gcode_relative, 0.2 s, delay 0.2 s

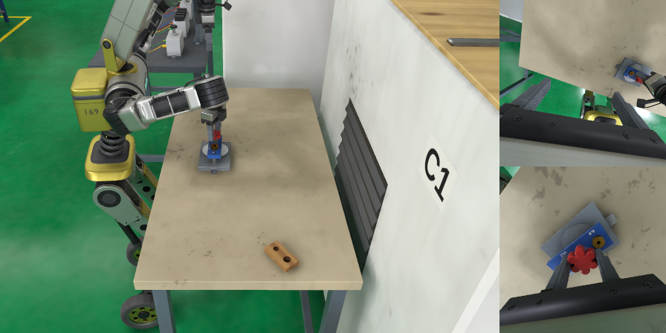R 341 -31 953, -1 1 -100, 56 83 0, 45. L 349 250 1207, 0 0 -100, 0 -100 0, 110. Base. Camera 244 -1372 1820, 14 78 -60, 99 -16 2

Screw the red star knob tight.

T1 G91 G1 X-0.2 Y-0.8 Z0.0 A0.0 B0.0 C-0.4 S61.7
